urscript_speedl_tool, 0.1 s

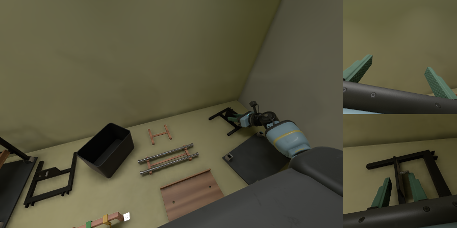R 373 592 582, -45 57 68, 83 0 55, 36. L -488 18 84, -23 7 97, 91 37 19, 110. Base. Head -20 44. Camera 637, 0 70 72, 100 0 0

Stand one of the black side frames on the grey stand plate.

speedl(in_tool([-0.006, -0.001, 0.026, 0.00, 0.00, 0.00]), a=5) # right
rq_move(172) # right
speedl(in_tool([0.000, 0.000, 0.000, 0.00, 0.00, 0.00]), a=5) # left
rq_move(0) # left
set_base([0.000, 0.000, 0.00])
set_head([0.00, 0.00])
